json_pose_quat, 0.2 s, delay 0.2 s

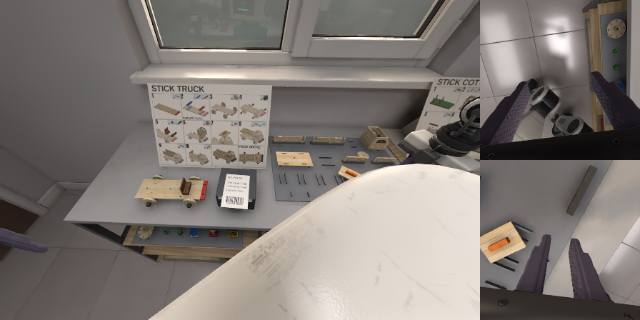R 100 -575 80, 1 1 -100, -95 30 0, 26. L 380 280 147, -1 1 -100, 82 -57 -1, 86. Base. Head -33 49. Camera 135 -43 500, 55 -36 -75, -55 -84 0
{"right": {"position": [0.100, -0.575, 0.080], "rotation": [0.006, -0.592, 0.806, 0.001], "gripper": 0.026}, "left": {"position": [0.380, 0.280, 0.147], "rotation": [0.005, -0.887, -0.461, 0.003], "gripper": 0.086}, "base": [0.000, 0.000, 0.000], "head": [-0.578, 0.850]}

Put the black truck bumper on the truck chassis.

{"right": {"position": [0.061, -0.632, 0.065], "rotation": [0.002, -0.466, 0.885, -0.001]}, "left": {"rotation": [0.006, -0.887, -0.461, 0.003]}}
